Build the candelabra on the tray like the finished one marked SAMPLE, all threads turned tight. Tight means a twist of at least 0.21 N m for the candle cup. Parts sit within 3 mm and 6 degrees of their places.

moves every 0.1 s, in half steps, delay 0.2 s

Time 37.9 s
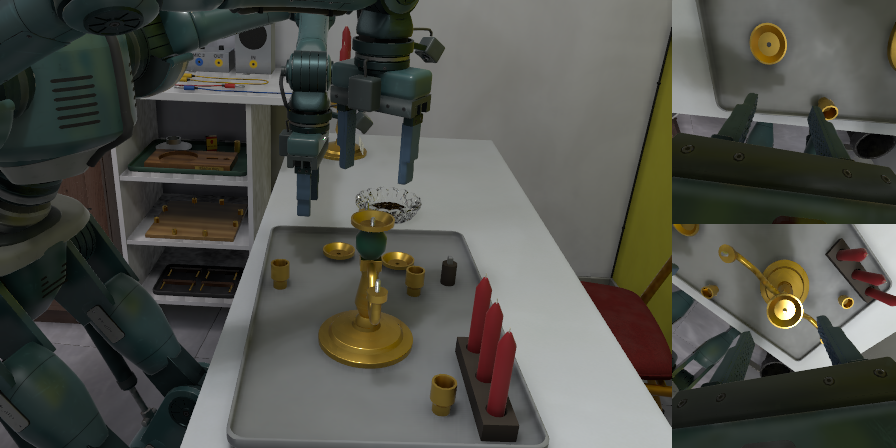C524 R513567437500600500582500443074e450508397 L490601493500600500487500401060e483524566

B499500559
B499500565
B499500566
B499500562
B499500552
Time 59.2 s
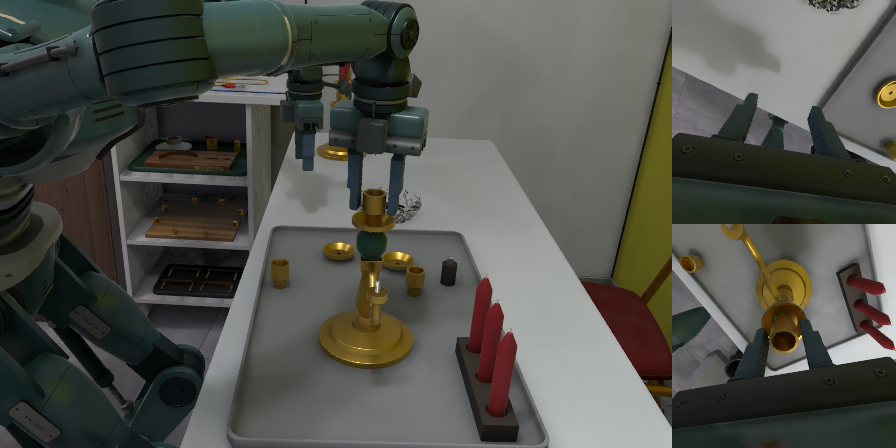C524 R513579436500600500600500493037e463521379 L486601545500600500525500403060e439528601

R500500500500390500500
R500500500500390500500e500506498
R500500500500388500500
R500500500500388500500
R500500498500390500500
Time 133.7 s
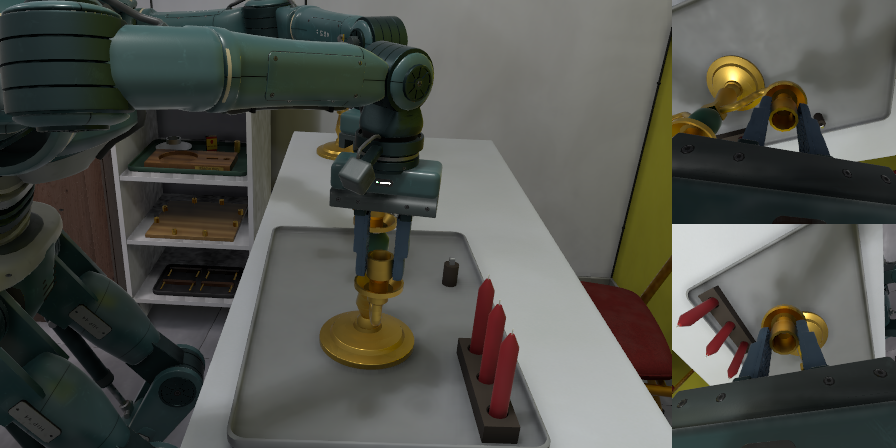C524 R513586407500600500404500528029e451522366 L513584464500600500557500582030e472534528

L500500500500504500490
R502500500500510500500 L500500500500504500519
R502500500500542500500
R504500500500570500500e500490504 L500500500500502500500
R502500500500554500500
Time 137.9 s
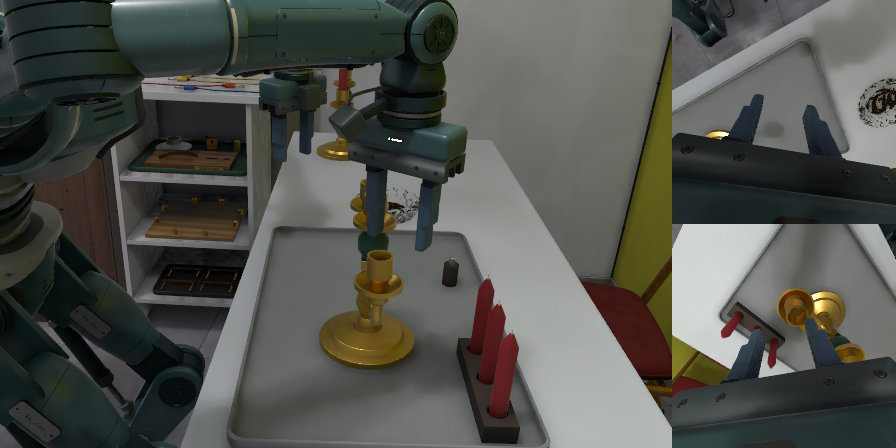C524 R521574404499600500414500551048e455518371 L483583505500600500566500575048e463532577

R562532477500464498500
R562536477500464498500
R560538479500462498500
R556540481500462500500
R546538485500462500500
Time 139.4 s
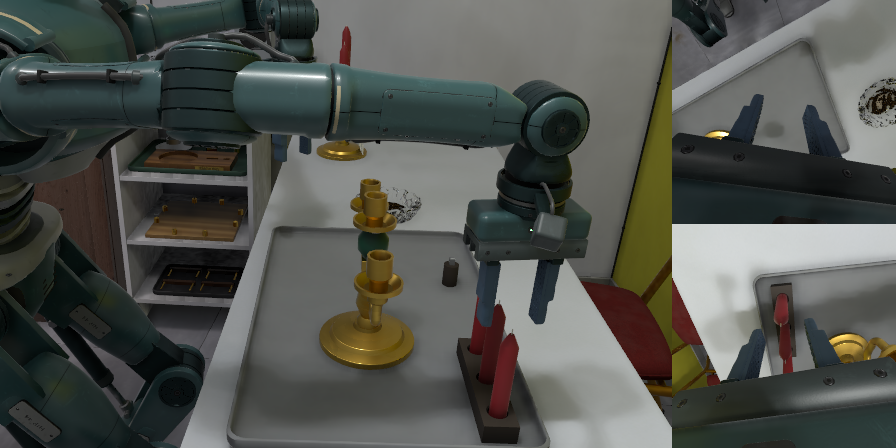C524 R547595394500600499401500487040e473534389 L483583505500600500566500575048e463532577

R504550498
R504544498
R502534500
R502526498
R500516498
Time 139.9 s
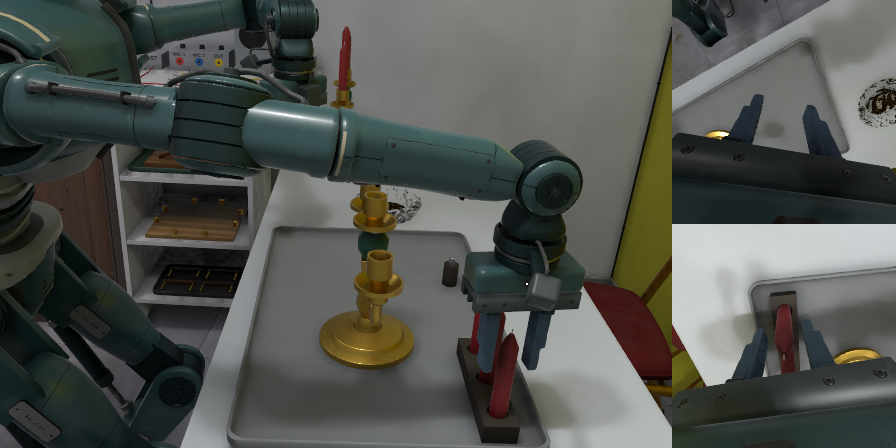C524 R548608393500600499401500487040e474540391 L483583505500600500566500575048e463532577

R500506500
hold
hold
R500500500500502500475
hold
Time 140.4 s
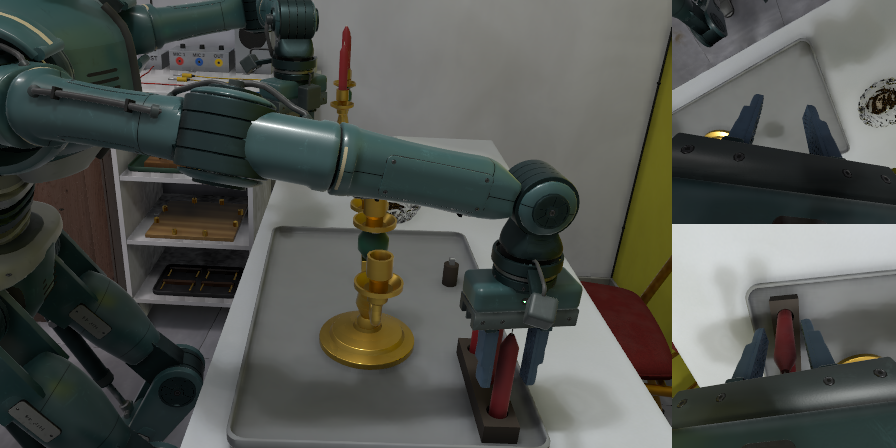C524 R548611393500600499401500487040e475542391 L483583505500600500566500575048e463532577

hold
hold
hold
hold
R500494500500498500495
R500466500500496500500
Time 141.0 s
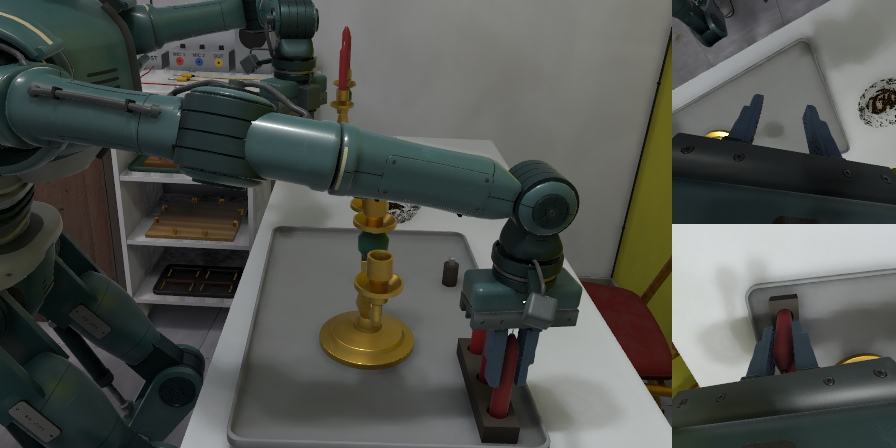C524 R548611393500600500401500488019e475542391 L483583505500600500566500575048e463532577

R496438504500492500500
R486420516500480500500
R474416528500468500500e476442470
R466416536500464500500e472442470
R461420540500462500500e474450474
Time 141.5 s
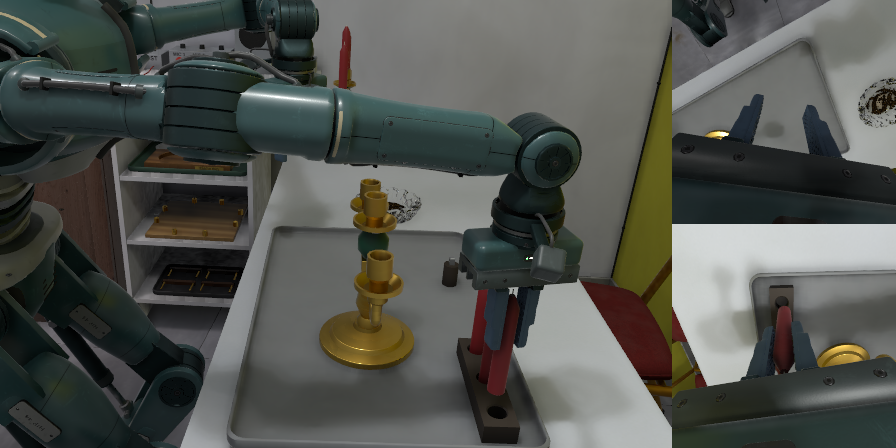C524 R546595396500600499404500473019e471532387 L483583505500600500566500575048e463532577

R461422542500462500500e476456480
R459422543500462500500
R457424545500462502500
R457426545500462502500
R455428549500462500500
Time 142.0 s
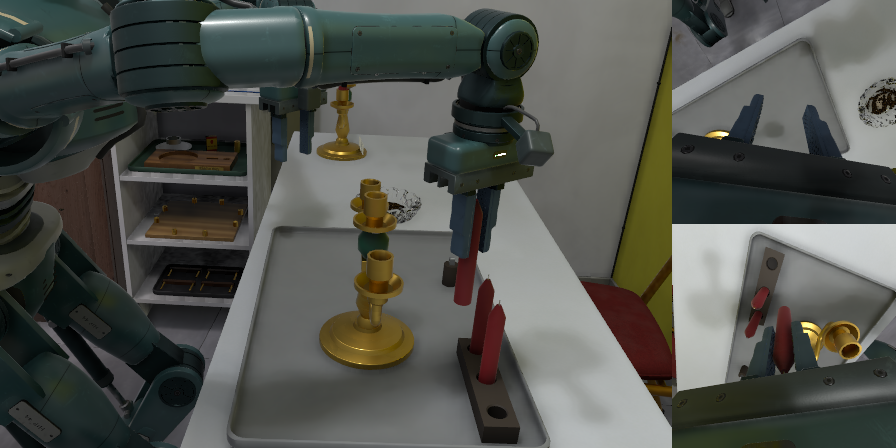C524 R535573408500600499419500441019e465520381 L483583505500600500566500575048e463532577

R453432551500462500500
R449436555500462502500
R447446559500462502500
R443460563500464500500
R441472563502464500500
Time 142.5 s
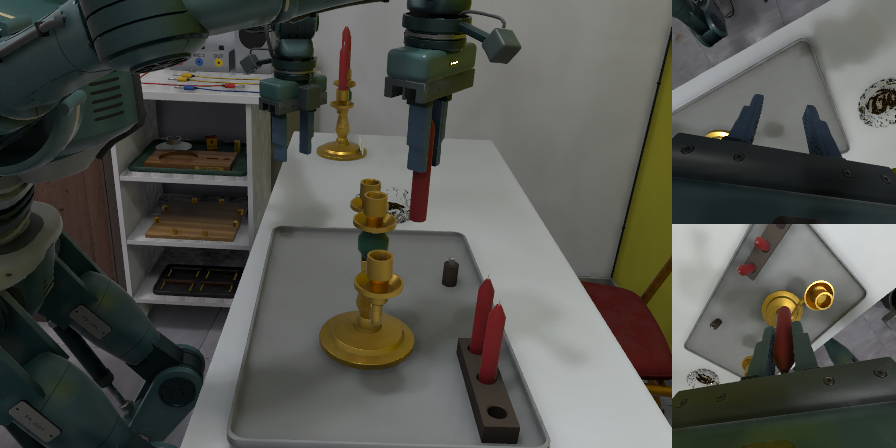C524 R522556423500600499445499416019e461512381 L483583505500600500566500575048e463532577

R447488557500462500500e494486504
R457500547500464502500e498490506
R476504528500478502500
hold
hold
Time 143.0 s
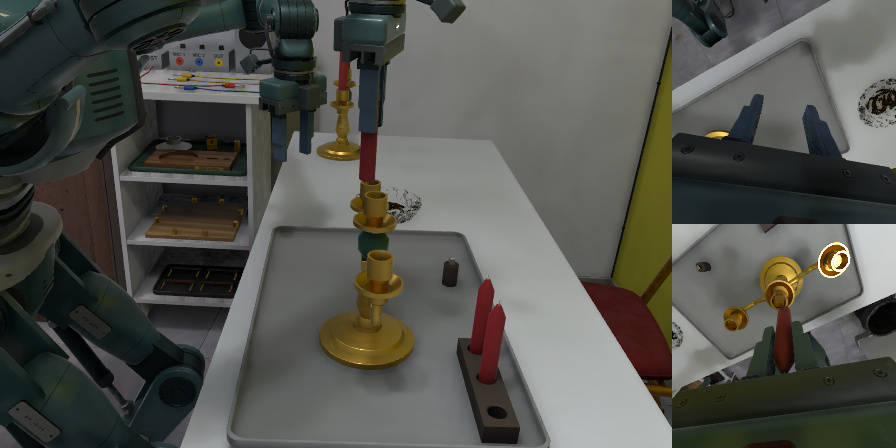C524 R510552436500600499473499404019e459508382 L483583505500600500566500575048e463532577

hold
R510506498
R518512496
R520514496
R518514498
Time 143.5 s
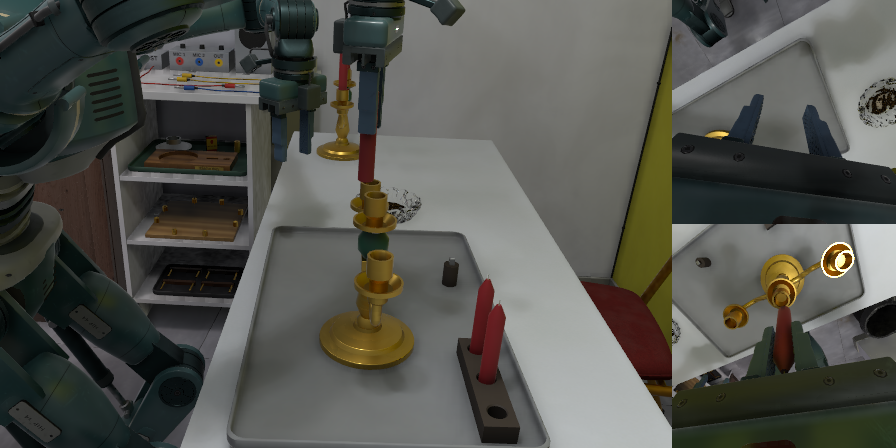C524 R511554436500600500474500404019e460509382 L483583505500600500566500575048e463532577

R512514498
R504514500
R500514500
R500516500
R500518500
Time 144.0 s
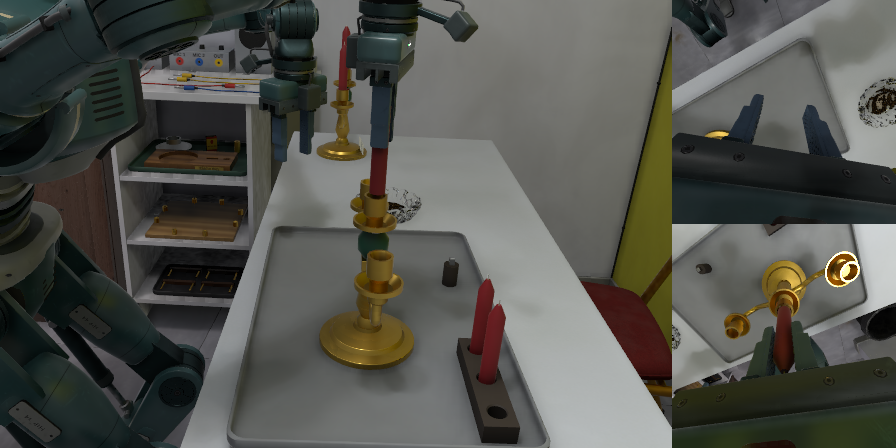C524 R514558436500600500474500404019e461511383 L483583505500600500566500575048e463532577

R500520500
R500522500
R500522500
hold
hold
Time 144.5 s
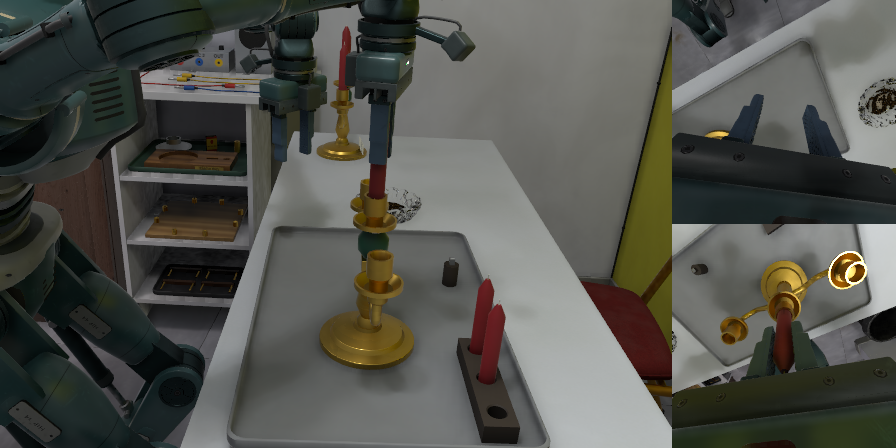C524 R514563436500600500474500404019e462513382 L483583505500600500566500575048e463532577

R500500500
hold
R500500500500500500521
hold
hold
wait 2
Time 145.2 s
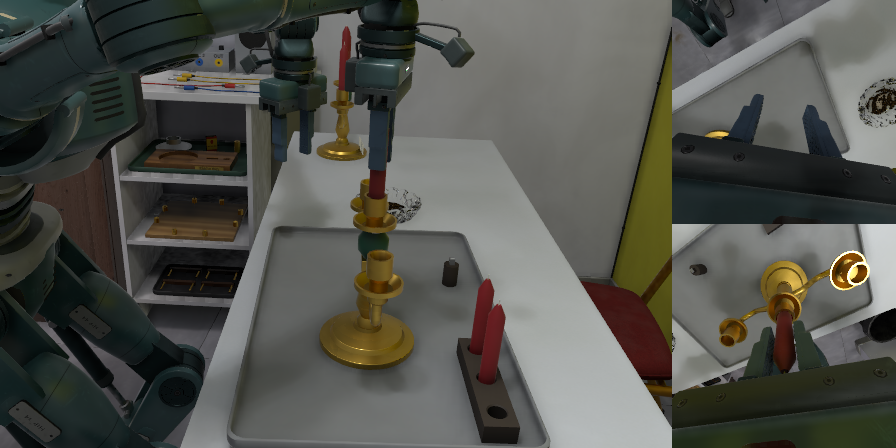C524 R514564436500600500474500404032e462513382 L483583505500600500566500575048e463532577

hold
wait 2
R500494500
R500470500
R500444500
R498422500500496500500
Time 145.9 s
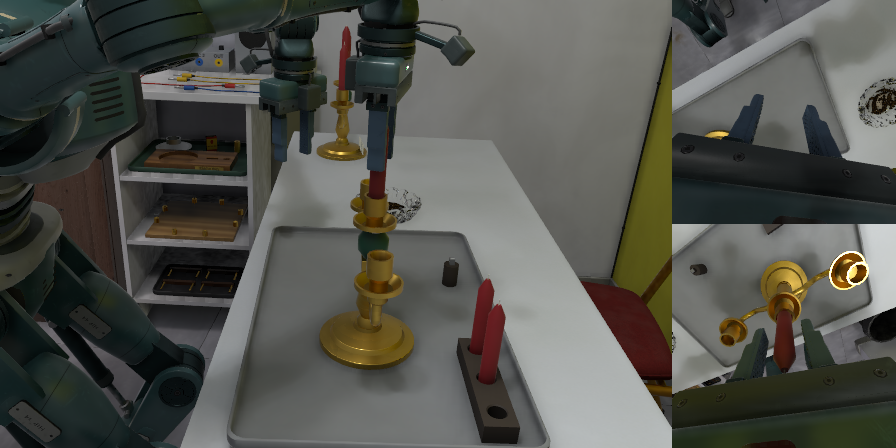C524 R514561436500600500474500404040e462512382 L483583505500600500566500575048e463532577

R502418498500490500500
R524460492500484500500
R546516485500482500500e514506514
R558556481500480500500
R560572481500478500500
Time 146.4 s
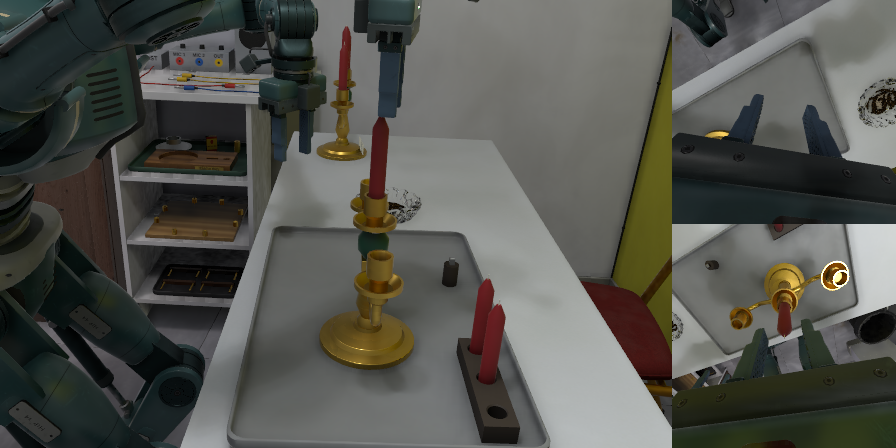C524 R519549434500600500484500401040e463509386 L483583505500600500566500575048e463532577

R560580481500478500500 L500500500
R558582481500480498500
R558582481500480498500
R556580481500478500500
R556580481500478500500
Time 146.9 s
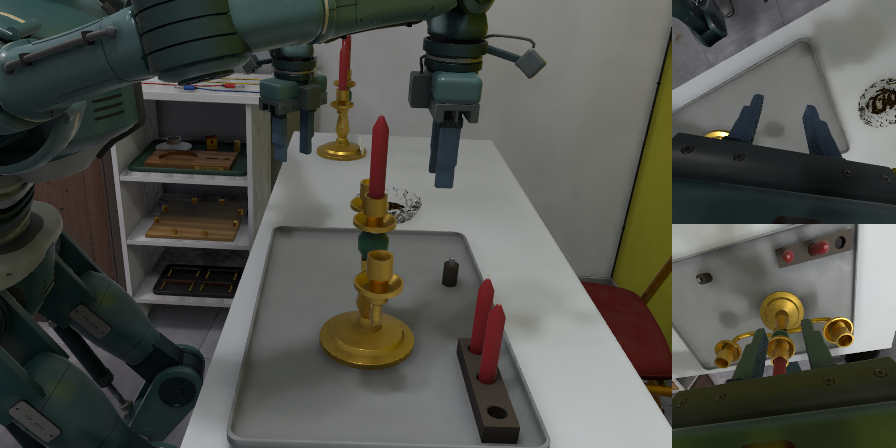C524 R535570428500600500504500400040e470519390 L483583505500600500566500575048e463532577

R552580483500480498500
R542572487500480498500
R530558490500480498500
R516532494500488498500
R506512498
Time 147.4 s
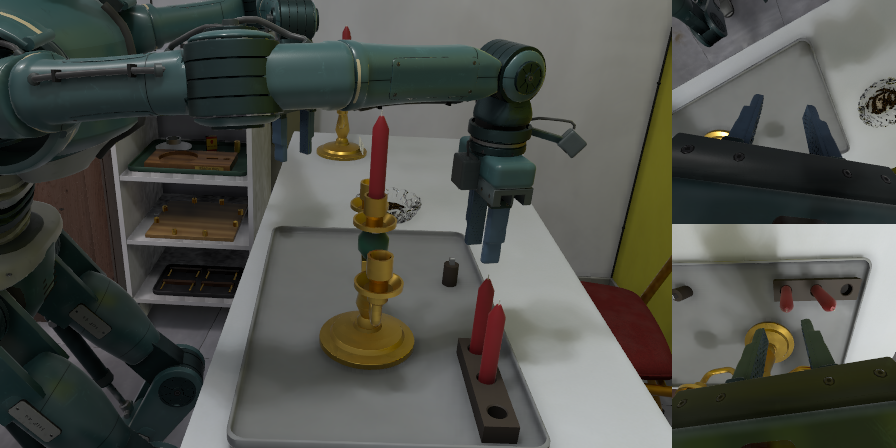C524 R547590424500600500524500403040e477531398 L483583505500600500566500575048e463532577

hold
R500500500500500500500
hold
R500502500
R500520500
R502544500
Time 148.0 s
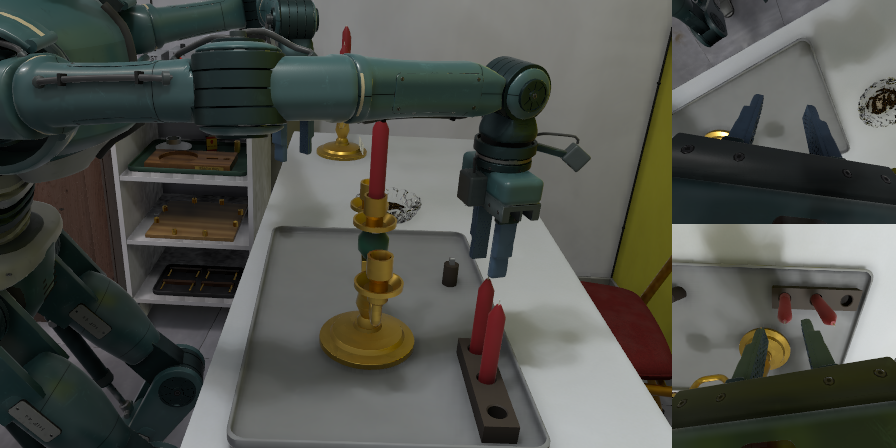C524 R548591424500600500525500403040e477532399 L483583505500600500566500575048e463532577

R502558498
R504558500
R504552500
R502546500
R502536498
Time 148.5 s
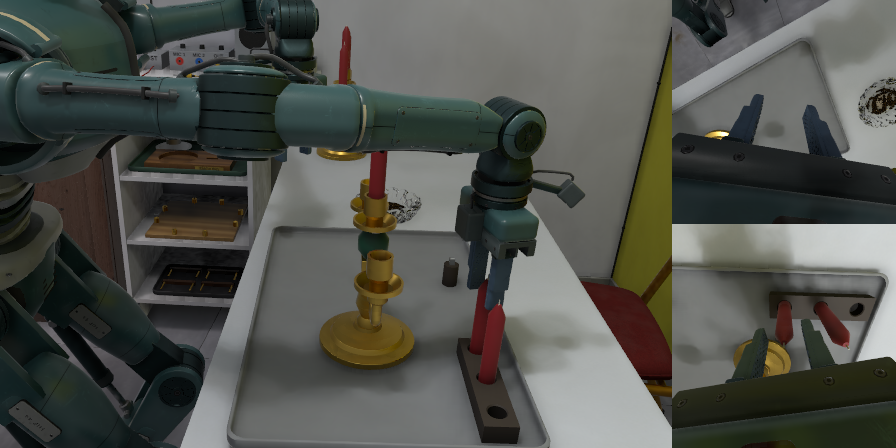C524 R548604424500600500525500403040e478538399 L483583505500600500566500575048e463532577

R502528498
R502516500
hold
hold
hold
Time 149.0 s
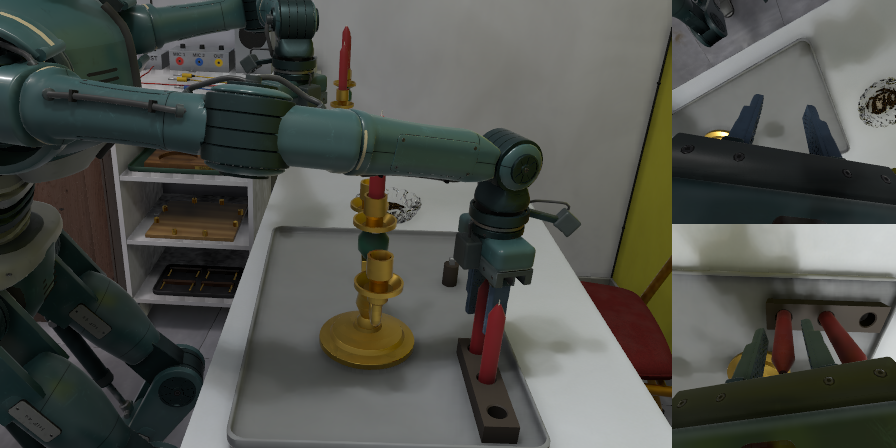C524 R549612423500600500525500403040e478542401 L483583505500600500566500575048e463532577

R500498500500500500475
hold
hold
hold
hold
hold
